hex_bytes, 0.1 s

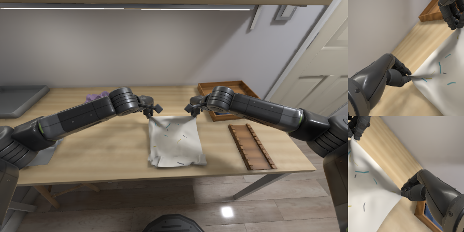R 103 430 428, -1 99 12, -33 -11 94, 0, tips 15 40 126, 21 53 126, 4 49 127, -12 47 122, -28 49 110. L -113 419 414, 0 99 14, -22 14 -97, 0, tips 14 -38 125, 23 -50 126, 3 -50 125, -12 -47 122, -28 -49 109. Base. Head -3 36. Camera 498, 1 72 69, 100 -1 0

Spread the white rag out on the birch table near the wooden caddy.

8097F57817AE7E8804FFF80080080080080080080080080080080080080080080081181378A8457D97FEFFF800800800800800800800800800800800800800800800800800800800800
